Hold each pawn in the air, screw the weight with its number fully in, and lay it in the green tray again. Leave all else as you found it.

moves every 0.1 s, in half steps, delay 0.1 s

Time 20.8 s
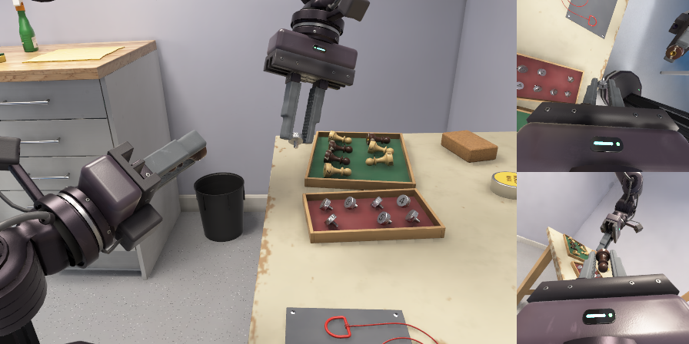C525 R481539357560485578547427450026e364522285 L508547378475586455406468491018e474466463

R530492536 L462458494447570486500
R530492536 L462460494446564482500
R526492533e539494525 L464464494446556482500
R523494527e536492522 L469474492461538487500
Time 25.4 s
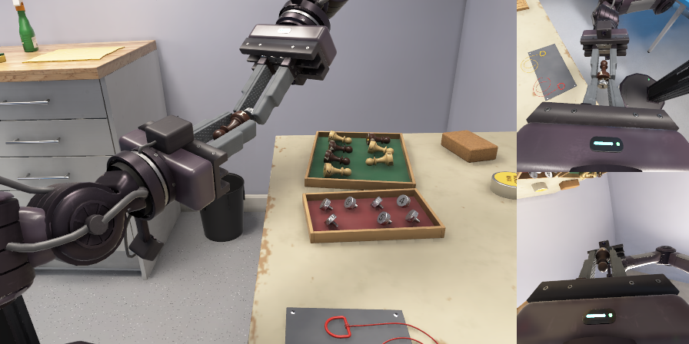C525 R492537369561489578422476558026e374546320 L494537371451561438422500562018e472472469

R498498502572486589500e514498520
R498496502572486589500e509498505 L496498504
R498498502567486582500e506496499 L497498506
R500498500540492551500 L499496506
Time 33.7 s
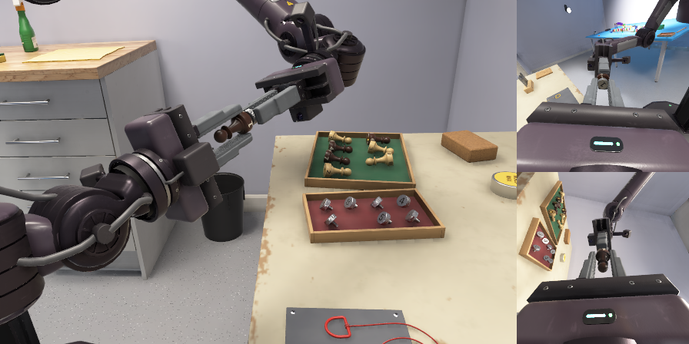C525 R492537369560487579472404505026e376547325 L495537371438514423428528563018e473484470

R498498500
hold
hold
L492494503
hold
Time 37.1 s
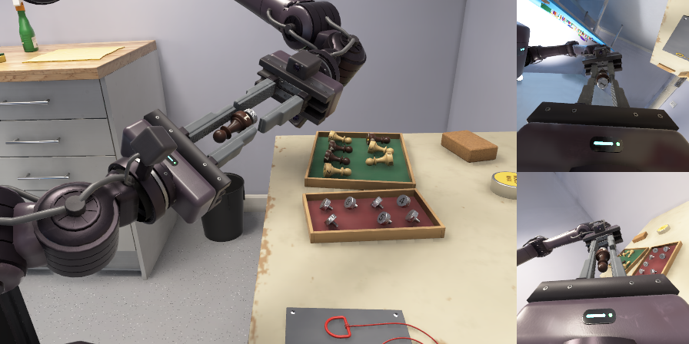C525 R493537369563483576572549451026e374529296 L495537371438514422572548451030e471489472

R498498502430516411500 L494496503570484589500
R496498502430516411500 L493496505570484589500
R496498500428516413500 L493496505570484589500
R496498500436514424500 L496496504562486576482
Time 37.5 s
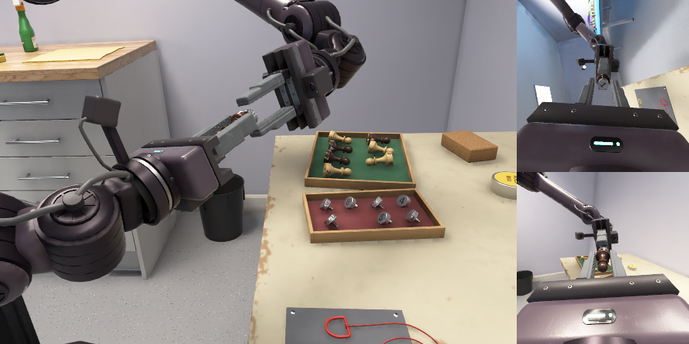C525 R493537369561483578570465438026e379521294 L494537371438514422522597500030e471489472

R496498502465506458500 L494496503535492542500
R498498502491502487500 L494496503511498513500
R498498502500500498500
R496498500
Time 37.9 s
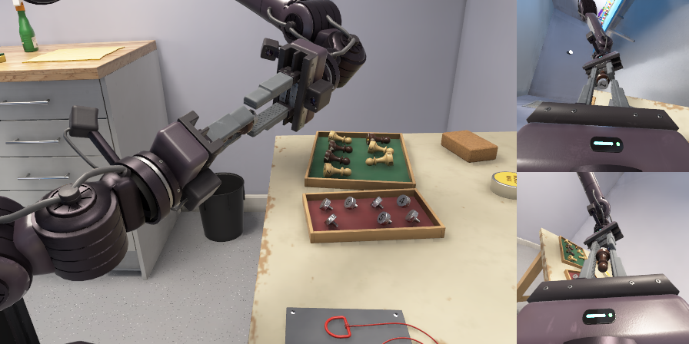C525 R493537369560485579547427450026e381516293 L495537371438514423486595528030e471489472

hold
hold
hold
R496498500509498511500 L494494503491502489500
R496498500537492545500 L494494503463508455500
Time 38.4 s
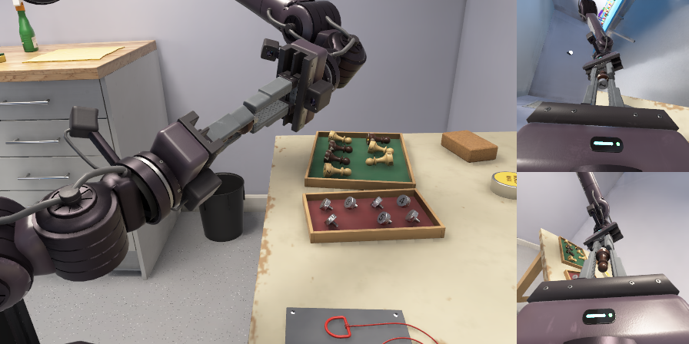C525 R493537369560484579547427450026e381516293 L495537371438514423486595528019e472489472

R496498500562486576500 L494496503438514424500
R496498500570484587500 L494496503430516411500
R496498500570484587500 L494494503430514411500
R496498500570484587500 L494494501430514411500
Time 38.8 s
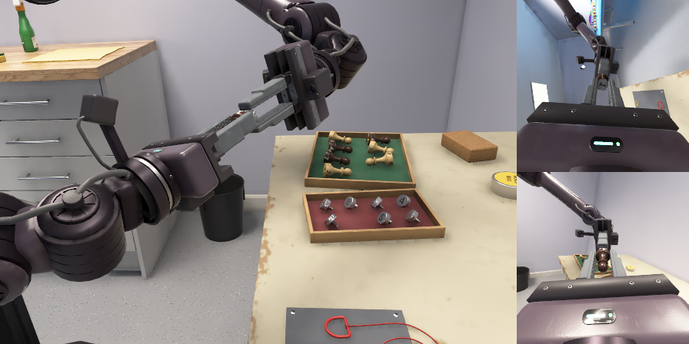C525 R493537369561483578575481437026e378523294 L494537371438514423534593489019e472488471

R496500502570484589500 L494496503430516411500e500498496
R498500502572484589500 L494496503430516411500
R498500500570484587500 L494496501428516411500e502502498
R498498500570484587500 L494494501428514409500
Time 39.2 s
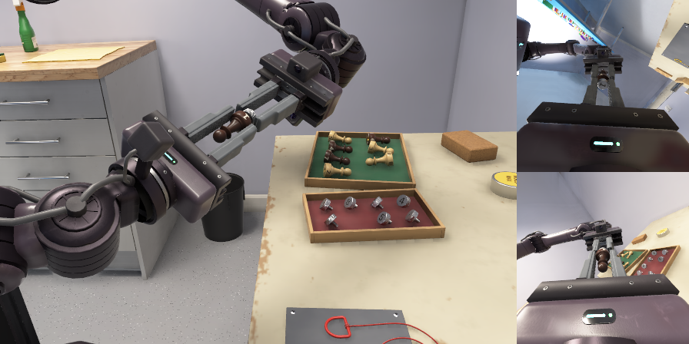C525 R493537369563483576566563460026e374531297 L494537371438514423576535445019e472488471

R498500502570484589500 L494496501430514411500
R498498502570486589500 L494494501430514411500
R496498502570484589500 L494496503428516409500e502498496
R496498500570484587500 L494496501428516409500
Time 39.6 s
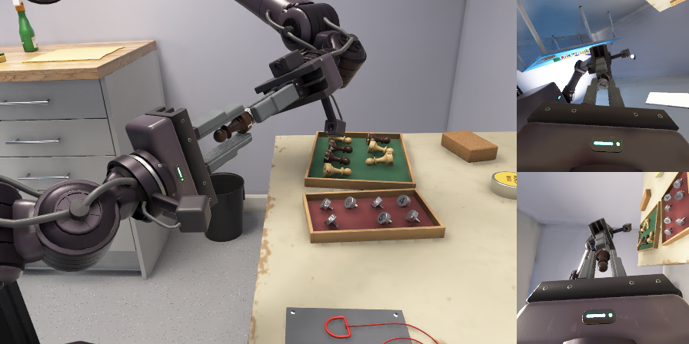C525 R493537369565485575510599511026e371538301 L494537371438514423563450440019e472488471

R498500502570484587500 L494498503430514411500e500502500
R498498502572484587500 L496496504430514411500
R498498502572484589500 L494496503428516411500e502502498
R498498500572484587500 L494496503428516411500
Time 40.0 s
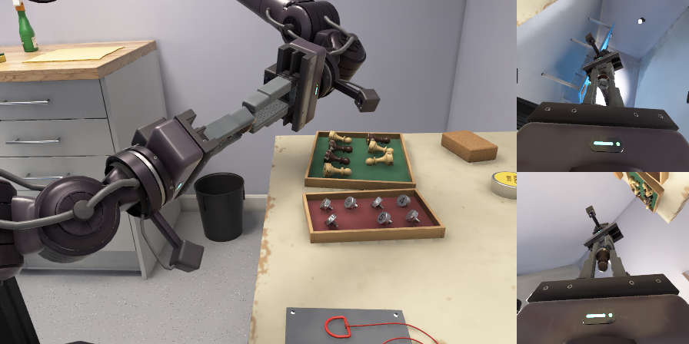C525 R493537369564488576446563556026e371542308 L494537371438514423504402479019e472488471

R496498500570484587500 L494496503430516411500
R498496500570484587500 L494496503430516411500
R498498500572486587500 L494496503430516411500
R498498500572486587500 L494496503430516411500
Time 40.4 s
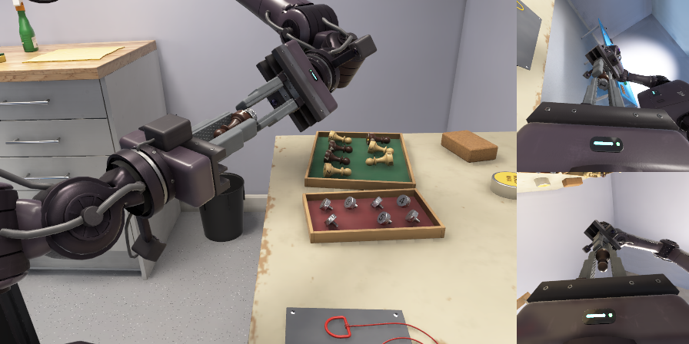C525 R493537369562490578422482560026e373545315 L494537371438514423442426533019e472487471

R496498500570486589500 L492496503430516411500
R498498498570484589500 L492498503430516411500
R498498498562488576500 L494496503439514422500
R498498498535494542500 L494496503467508456500
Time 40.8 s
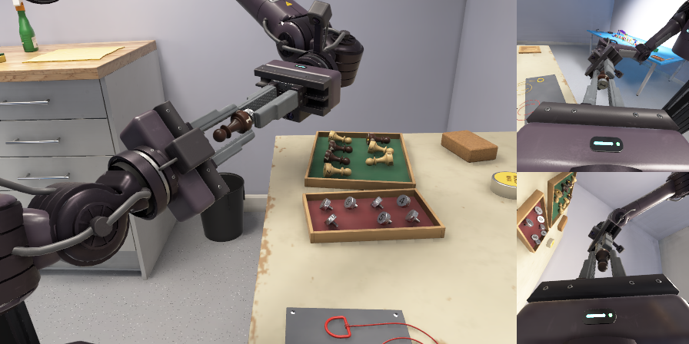C525 R492537369560489579455413521026e376546323 L494537371438514422422504563019e473483469

L494496503489502487500
R498498498
hold
R498500500500502500500 L494496503500502500512
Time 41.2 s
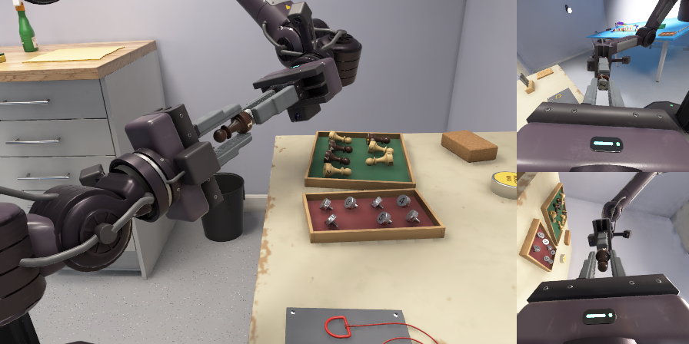C525 R492537369559487579472404505026e377546325 L494537371439514422427528562019e474482468

hold
L494496503500500502500
R498498498
hold
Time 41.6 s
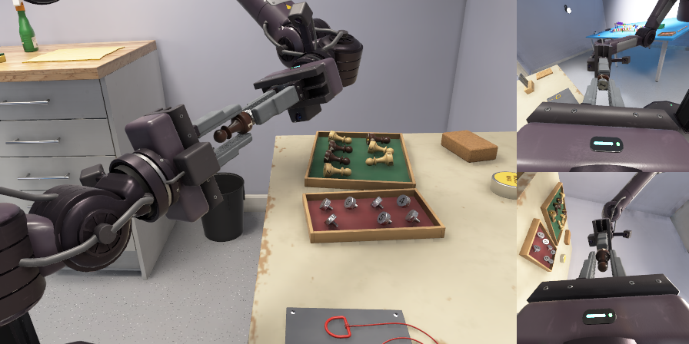C525 R492537369560487579472404505026e377547326 L494537371438514423427528563019e474482468

hold
R496498502489502489500 L494496503511498511500
R496498502463508455500 L496496504537492545500
R496496500438512424500 L496494504560486573500
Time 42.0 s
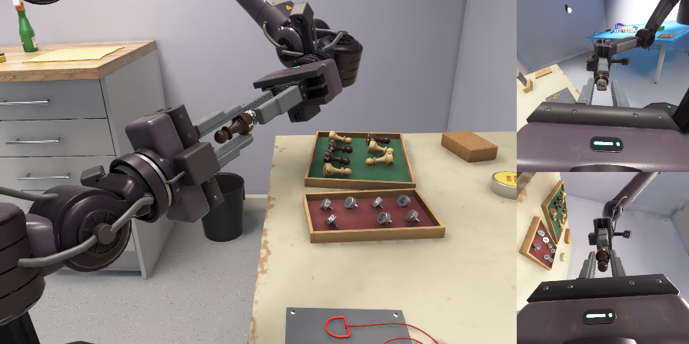C525 R493537369560488579469405509026e376547325 L494537371438514423426523563031e474482468

R496496500430514413500 L496496504568484587500
R498498500430514413500 L496496504570484589500
R498498500428516411500 L494496503572484589500
R496498500428516411500 L494494503570484587500
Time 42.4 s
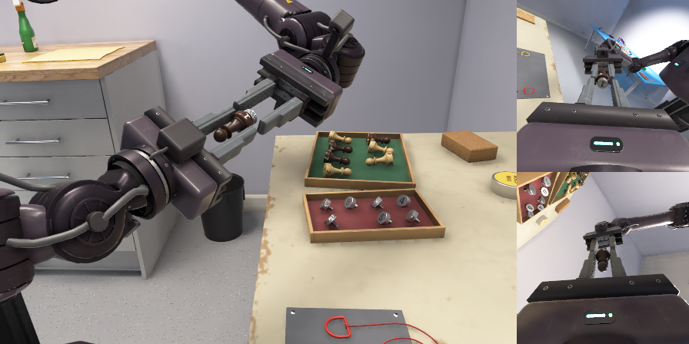C525 R493537369561490578427455552026e374546318 L494537371438513423430447547031e472486471

R496498500428516413500 L494496503570484587500
R498496500428516413500e490482463 L494496503570484587500
R498496500428518413500 L494496503572484589500
R496498500430516411500 L494496503572484589500
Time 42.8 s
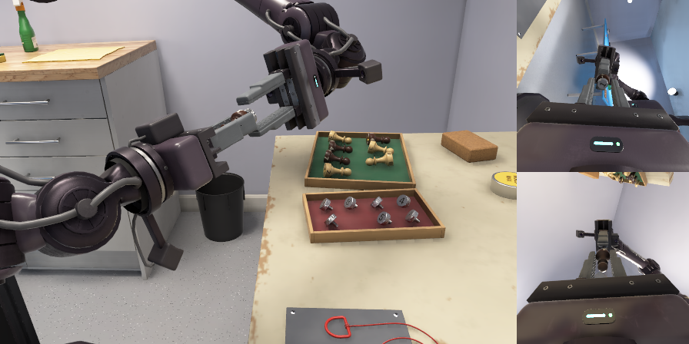C525 R493537369564490576433540562026e371543310 L494537371438514422482402497031e472488472

R496498500430516411500 L494496503570484587500
R496496500430516411500 L494496503570484587500
R496498500430516413500 L496496504570484589500
R496498502430516411500 L494496503570484589500
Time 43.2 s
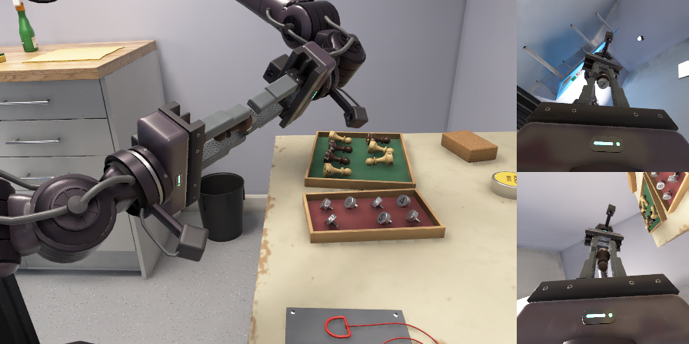C525 R493537369566487574488595528026e370539303 L494537371438514423547428449031e471489472

R496498500430516411500 L494496503570484589500
R498498500430518411500 L494496503570484589500
R498498502430518411500 L493496505570484589500
R496496502428516413500 L494494503570484589500
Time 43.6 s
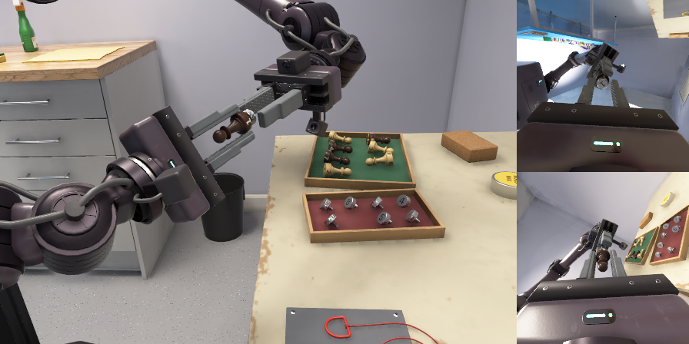C525 R493537369565482574552581474026e372534299 L494537371438514423579507439031e472488472

R496496502428516413500 L494496503570484589500
R496498500430516411500 L494496503572484589500
R496498502430514411500 L494496503572484589500
R496498502428516411500 L493496505570484589500
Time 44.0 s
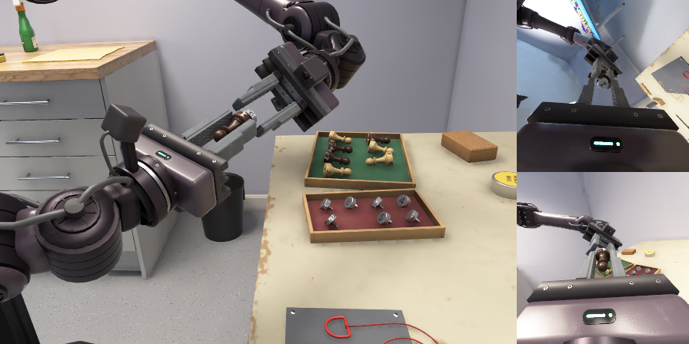C525 R492537369561481576579508439026e376526295 L494537371439514422553581473031e471489472

R496498500430516411500 L493496505570484589500
R498498500439514422500 L494494503561486578482
R498498500465508458500 L494496503535492544500
hold
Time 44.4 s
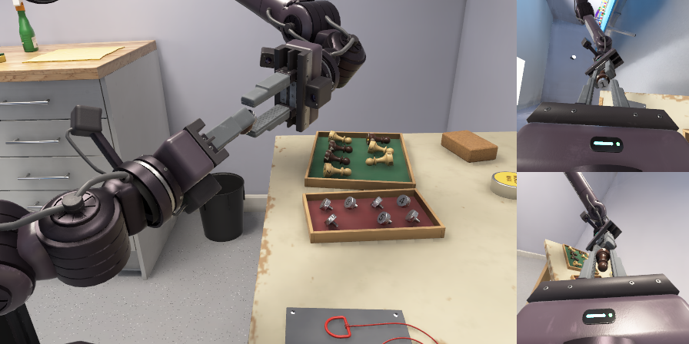C525 R492537369558483579551432447026e381518294 L494537371438514422492597524031e471489472

hold
R496498502500500500500
hold
R496498502509498511500 L494494503491502489500
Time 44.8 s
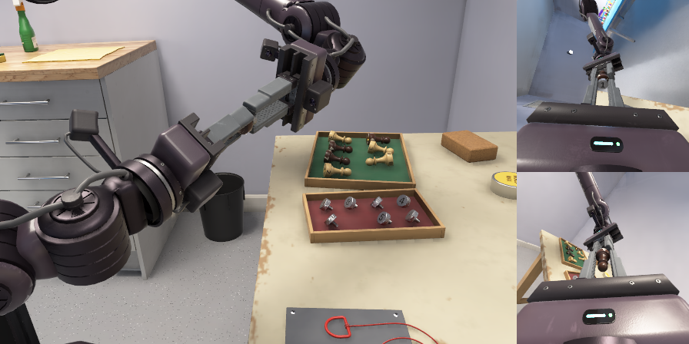C525 R492537369558483579547427450026e381517294 L494537371438514422486595528018e471489472

R498498500537492545500 L494494503463508453500
R496498500562486576500 L494496501439514422500
R496498500570484587500 L492496501432516413500e502498496
R496498502572484587500 L492496501430516411500e500502498
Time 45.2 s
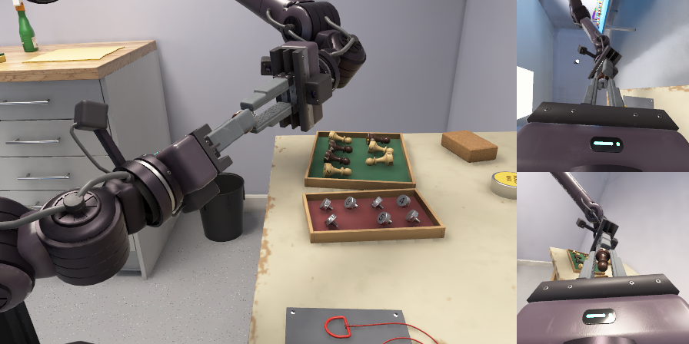C525 R493537369560482578568460439026e379521294 L494537371438514423518598503018e472488471

R496500502570484587500 L492496503428516411500e500504500
R498498504570484587500 L494494503428516411500
R498498502572484587500 L494494501430516411500
R498500502572484587500 L494494501430514411500
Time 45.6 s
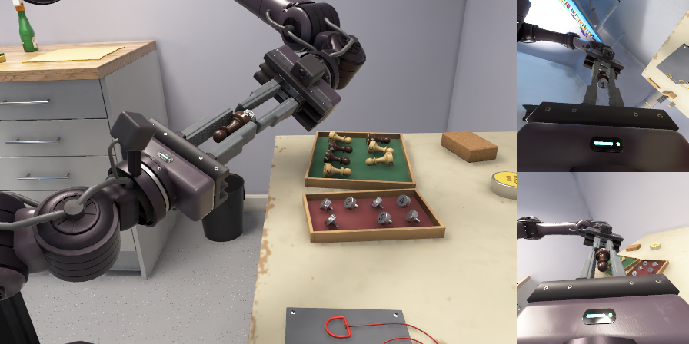C525 R493537369563481575574544449026e374530296 L494537371438514423570553453018e472489471

R498500502570484589500 L494496501428514411500
R498500502570484589500 L494496501428516409500e502502498
R498500502570484589500 L492496501430516409500
R498500502570484589500 L494496501430514411500
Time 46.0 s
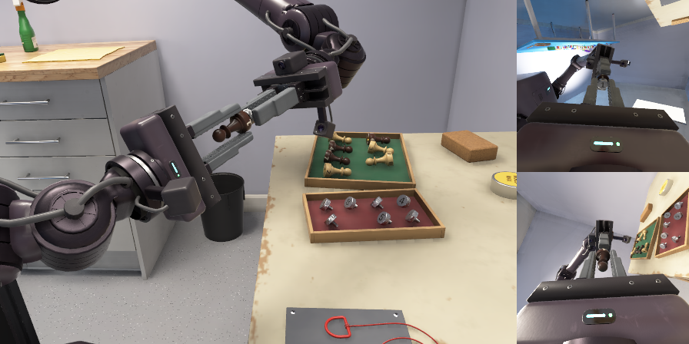C525 R493537369566484574526596497026e370537300 L494537371438514423571469437018e472488471

R498498502570484587500 L494494501428516411500e502498498
R498498502572484587500e507512527 L492496501428516411500
R498498502572484589500 L492496501430514411500e498496502
R498498502570484587500 L492496503430514411500
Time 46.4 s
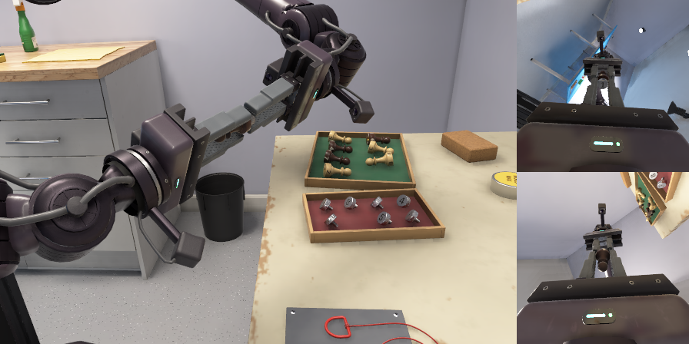C525 R493537369566489574460578547026e370542306 L494537371438514423521408467018e472487471

R498498502570484587500 L492496503428516411500
R498498502572484589500 L494496503430518411500
R500498500572484589500 L494496503430516409500
R498498500570486587500 L494496503430516411500
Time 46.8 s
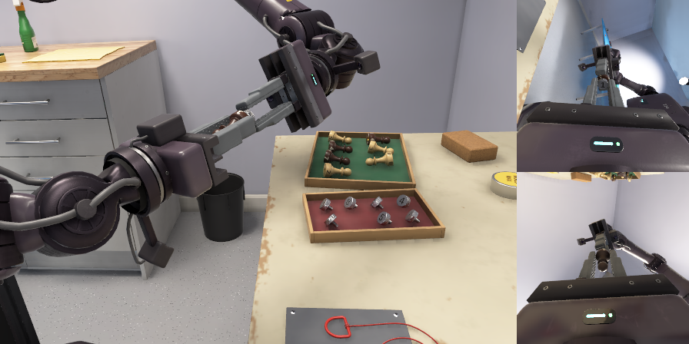C525 R492537369563491577423503563026e372544313 L494537371438514423455413521018e473485470

R498496500570486587500 L492496503430516411500
R498498500570486589500 L492498503430516411500
R500496498570486589500 L494496501430516411500
R500498498564488576500 L494496501439514422500
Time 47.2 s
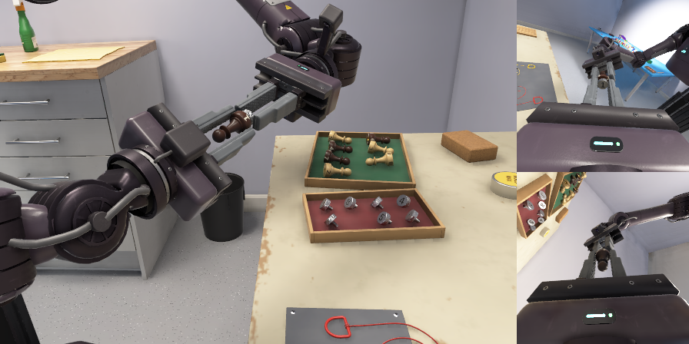C525 R492537369559491580442426534026e376545320 L494537371438514422421482559018e474482468

R500498500535494542500 L494496501467508456500
hold
hold
R498498500500502500500 L492496501500500500512
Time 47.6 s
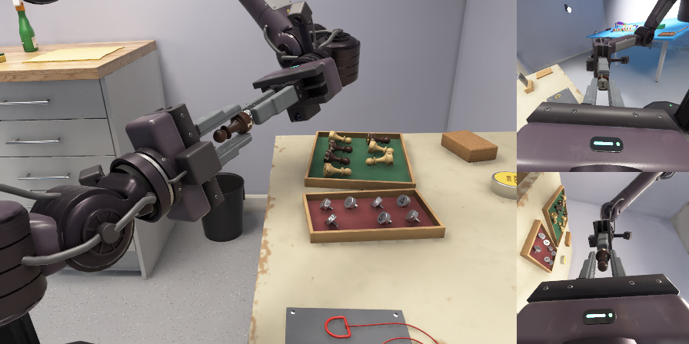C525 R492537369558488581473404506026e378545324 L494537371438514422427528563018e476480466

hold
hold
hold
R500498500
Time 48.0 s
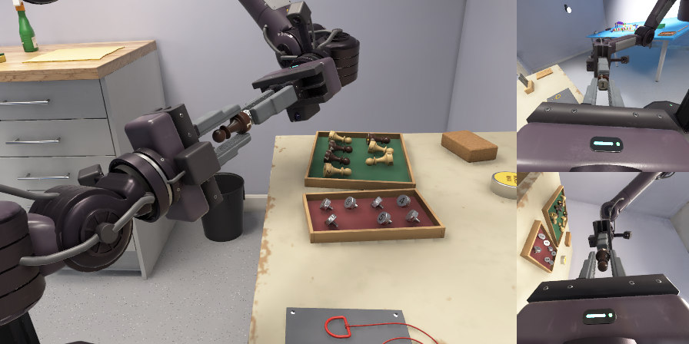C525 R492537369558488580473404505026e377545324 L494537371438514423428528563022e476480466

hold
R498498500498500498500 L496496504502500502500
R496498500477504471500 L498496504521496529500
R496498500449510436500 L498498504551488564500
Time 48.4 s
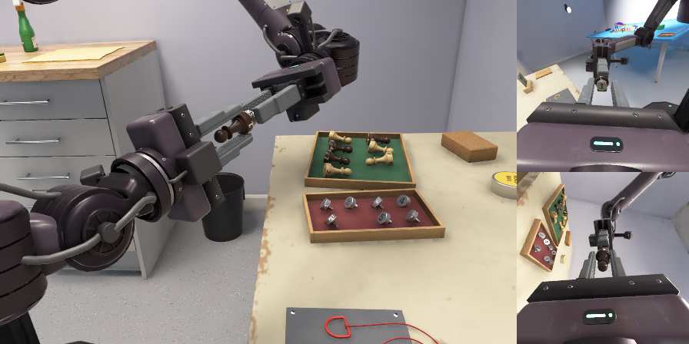C525 R493537369558489580470405509026e378545324 L494537371438514423426524563030e476480466

R496496500433514418500 L496498504567484582500
R496498498428516413500 L494494503570484587500
R496498500428516411500 L494496503570484589500
R498498500430516411500 L494496501570484587500
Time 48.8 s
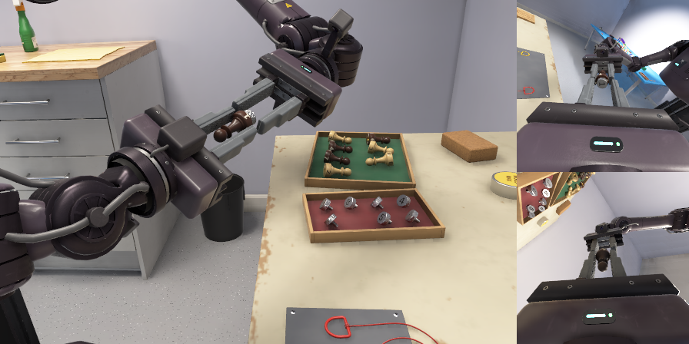C525 R492537369561492579427456552026e375545318 L494536371438514423430447547030e474482469

R498498500430516413500 L496496504570484587500
R498498500428516413500 L496496504570484587500
R496496500428516411500 L494496503570484589500
R496496500430518411500 L494496503572484589500
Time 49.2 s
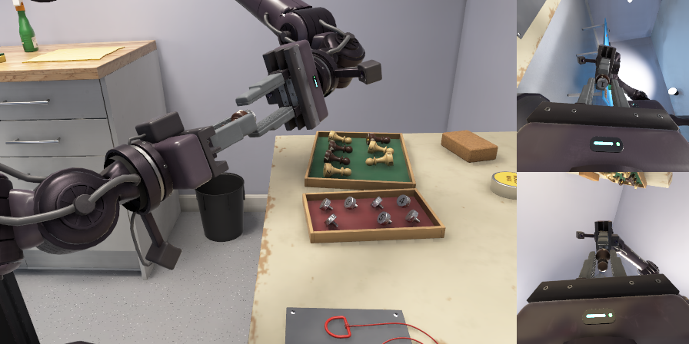C525 R493537369565492576433540562026e371543311 L494537371438514423482402497030e472486471

R496498500430518411500 L494496503572484587500
R496496500428516411500 L494496503570484587500
R498498500428516413500 L494496503570484589500
R498498500430516413500 L496496504570484589500
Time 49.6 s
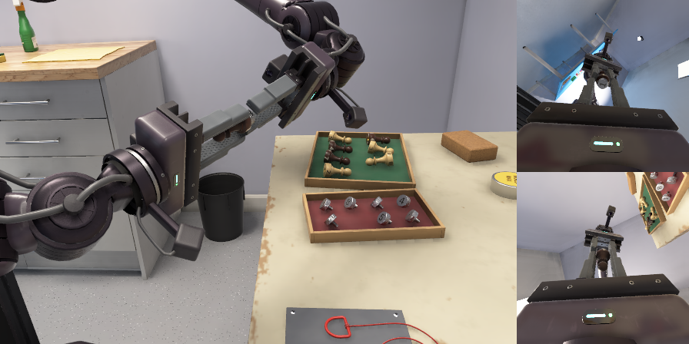C525 R493537369567487573488595528026e369541304 L494537371439514422548428449030e471489472

R496498500430516411500 L494496503570484589500
R496496500430516411500 L494496503570484589500
R496496502430516411500 L494496503570484589500
R496498500430516411500 L494496503570486589500
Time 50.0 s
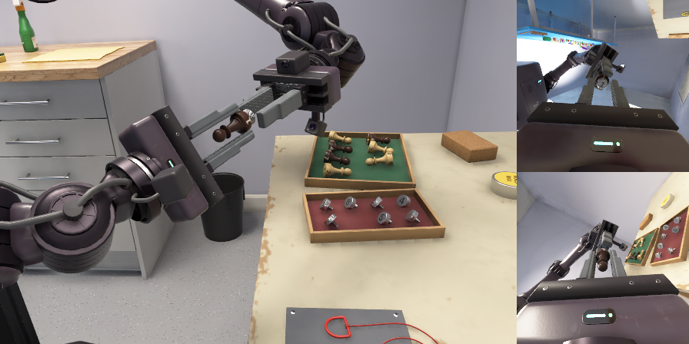C525 R493537369566482573552581474026e371535299 L494537371439514422579507439030e471489472

R496498500430516411500 L494496503570486589500
R498498502428516411500 L494496503570484589500
R496498502428516413500 L494496503572482589500
R496498502430516413500 L493496505572484589500
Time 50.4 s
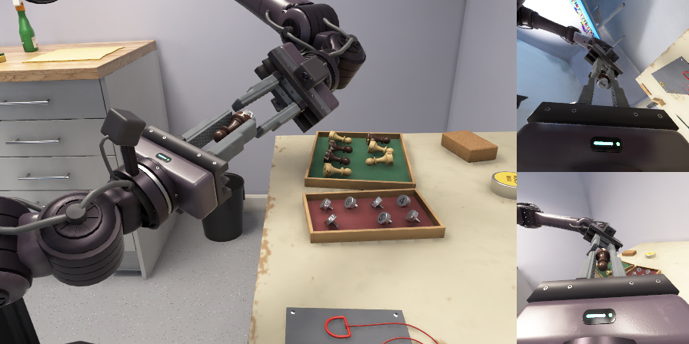C525 R493537369561479577579508439026e375528296 L494537370438514422553581473030e472488471

R496498502430516411500 L493494505570484589500
R498498502430516411500 L494496503568484587482
R498498500451510440500 L494494503547490560500
R496498500481504476500 L494496503521496525500
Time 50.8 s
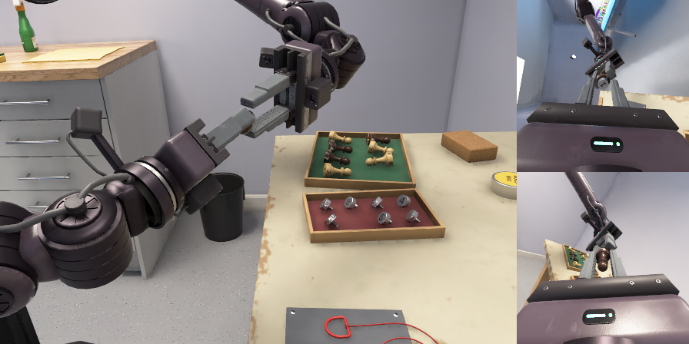C525 R492537369557482580551431448026e381519295 L494537371438514423492597524030e472489472

L494496503
L494496503500500500500
hold
hold
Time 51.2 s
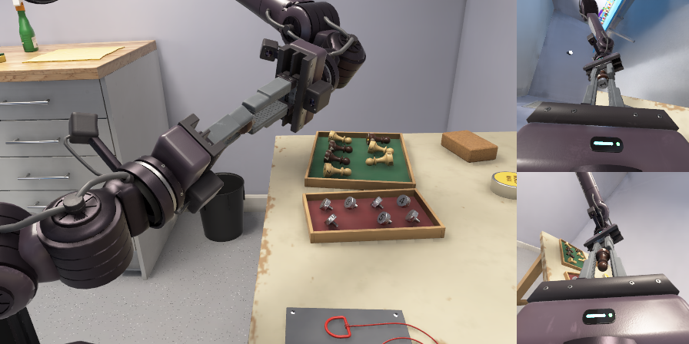C525 R492537369557482580547427450026e381518295 L494537371438514423486595529019e472488471

R498498500521496527500 L494494503477504473500
R498498500551488564500 L492494503449512436500
R496498500569484585500 L492496503433516416500
R496498500570484587500 L492496501430516411500e500502498
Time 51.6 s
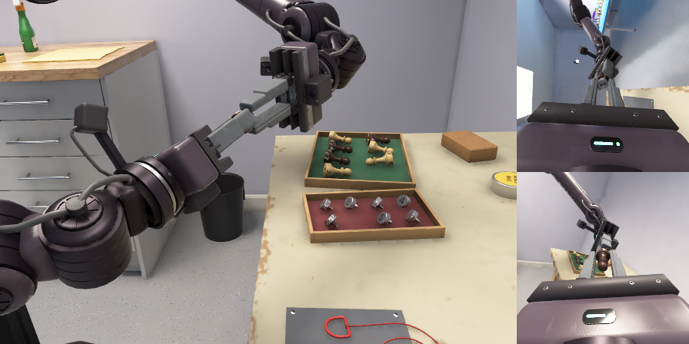C525 R492537369558480579569460439026e380521295 L494537370438514423518598503019e472488471

R498498502570484587500 L492496501430516411500e498506500
R498498502570484587500 L492494503428516411500
R498498502570484587500 L492494503428516411500
R498498502572484589500 L492496501430516411500e502500498
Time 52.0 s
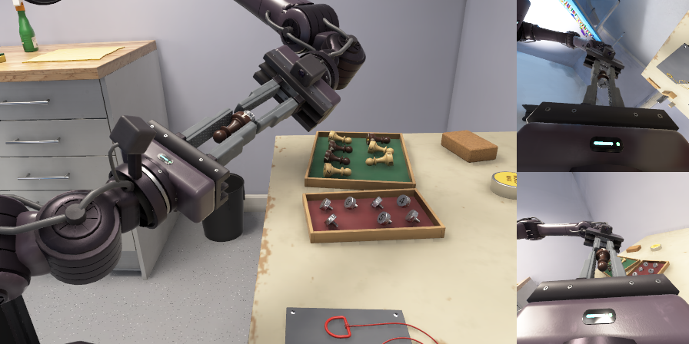C525 R493537369563480575574544449026e374530297 L494537370438514423570554453019e472488471

R498498502572484589500e488526519 L492496501430516411500
R498498502570484587500 L492496501428514411500e500500500
R498498502570484587500 L494496501428514409500e500506502
R498500502570484589500 L494496501430514409500
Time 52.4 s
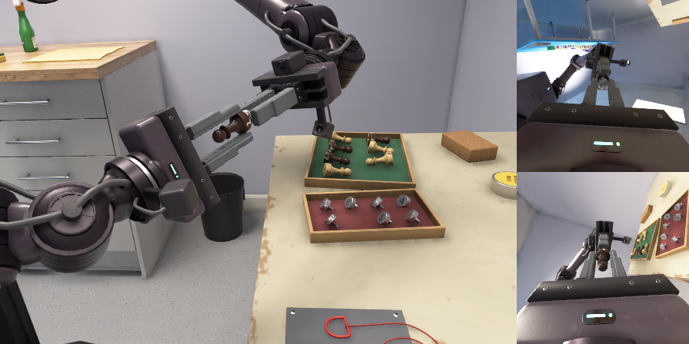C525 R493537368567483573527596497026e370536300 L494537370438513423572470437019e472487471

R498498504570484589500 L494496501430516411500
R498498504570484587500 L494496501430516411500
R498500504572484587500 L494498503428514411500
R498498504572484587500 L494496501428516411500
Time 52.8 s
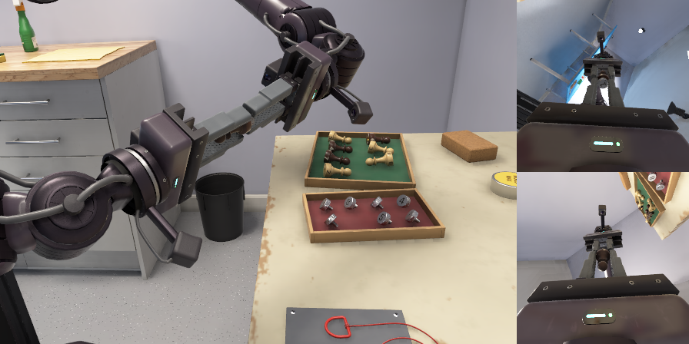C525 R493537368567490574460579547026e369541305 L494537370438514423521408467019e472486471

R498498502572484587500 L494496501430516411500
R498498502572484587500 L494496501430514411500
R498496502572484589500 L494496503428516411500
R498498502570484589500 L492496503430516411500
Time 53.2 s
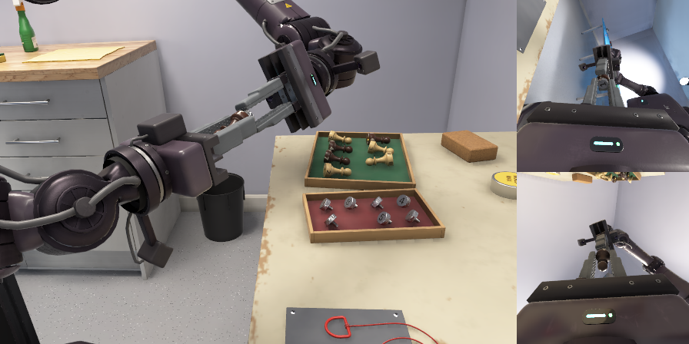C525 R492537369563493577423503564026e371544312 L494537370438514422455413521019e474483469

R498498502570484587500 L492498501430516411500
R498498500570486587500 L492496501430516411500
R498498500570486589500 L494496501430516411500
R500498500570486589500 L494496501432516411500
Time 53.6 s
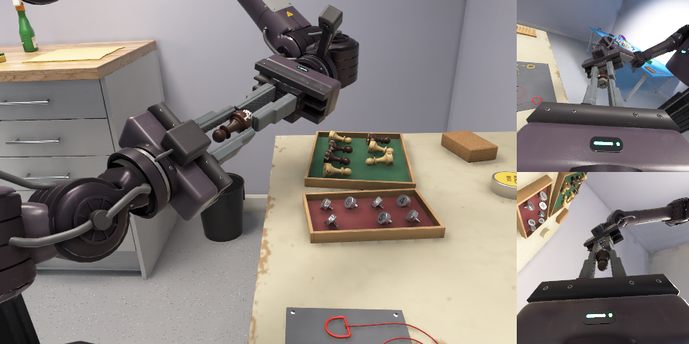C525 R492537369558491581442426534026e376545319 L494537370438514422421482559019e476480465

R500500500549492562500 L494496501451512438500
R500500500521498525500 L492496501479506475500
L492496501
L492494501500500500500
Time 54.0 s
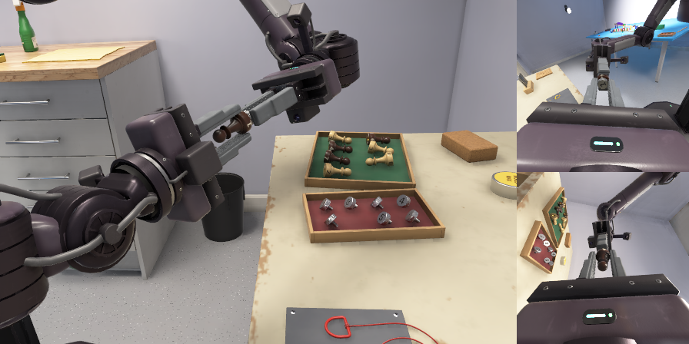C525 R492537369557488581473404505026e378545324 L494537370438514423428528563019e478479462

hold
hold
R500500498 L494496499502500502512
hold
hold
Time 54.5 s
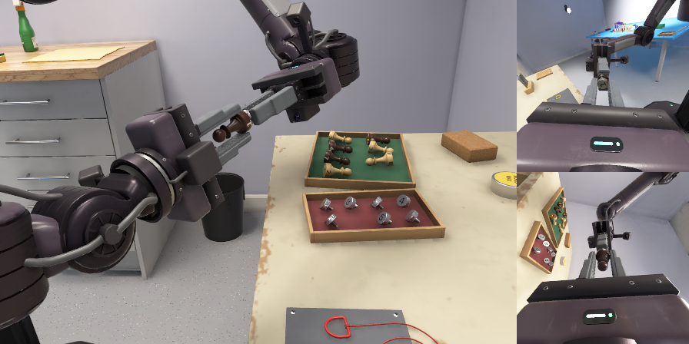C525 R492537369557488581473404505026e378545324 L494537370438514423428528563019e478479462

L492496501
R498498500498500498500
R496498500477504473500 L496496504521494527500
R496498498447512435500 L498496504551488564500
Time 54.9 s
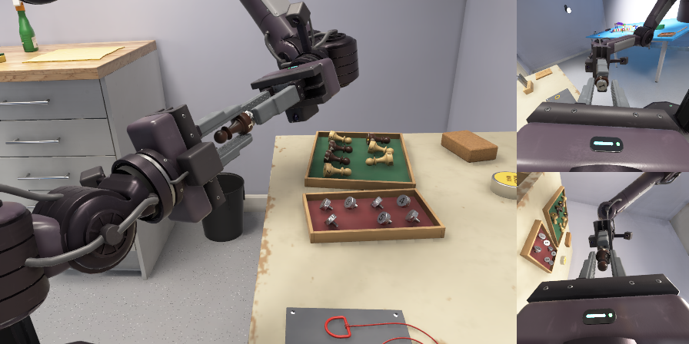C525 R492537369557489581470405508026e378545324 L493537370438514423426524563031e478479462

R498496500431516415500 L498496504567486584500
R498498500428516413500 L496496504572484589500
R496498500428516413500 L496496502572484589500
R496498500428516411500 L494496501570484587500
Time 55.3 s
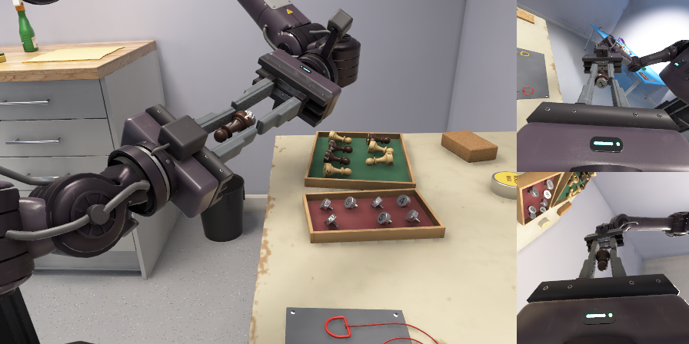C525 R493537369561494579427456552026e375545318 L494537371438514423430446547031e475481466

R498498500428516411500 L494496501570484587500
R498498500430516413500 L496496502570484587500
R498496498430516413500 L496498504570484587500
R496496498428516413500 L496496504570484587500
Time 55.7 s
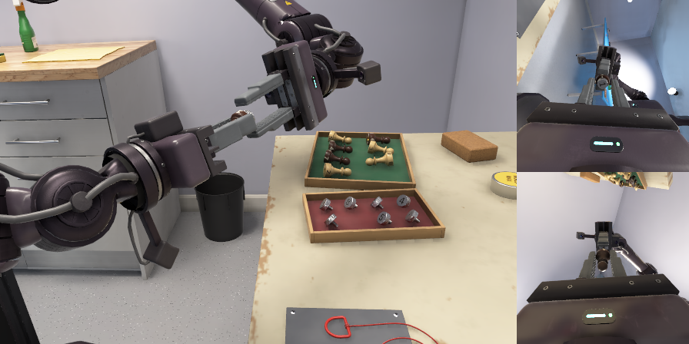C525 R493537369566493575433540563026e371544311 L494537370438514423482402497031e473484470

R496498500428516413500 L494496503572484589500
R496498500430516411500 L494496503572484589500
R498498500430516411500 L494496503570484587500
R498496500430516411500 L494496503570484587500
